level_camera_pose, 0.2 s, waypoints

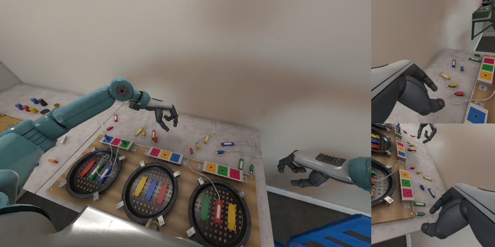R 314 386 134, -4 100 -2, -49 0 87, 14, tips 15 27 125, 15 67 125, 7 43 74. L -61 387 335, 27 90 -35, -78 0 -62, 11, tips 15 -28 124, 15 -65 125, 7 -43 74. Base. Head 16 48. Camera 523, 0 74 67, 100 0 0
R578597284496600498451500587014t500500500i500500500m500500500 L485597334527590465422500438011t500500500i500500500m500500500 B500500500 E500500

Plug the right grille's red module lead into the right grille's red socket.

R591592289498600500466500594014t500499500i500501500m500501499 L492602334526586455414500449011t500499500i500499500 E499500
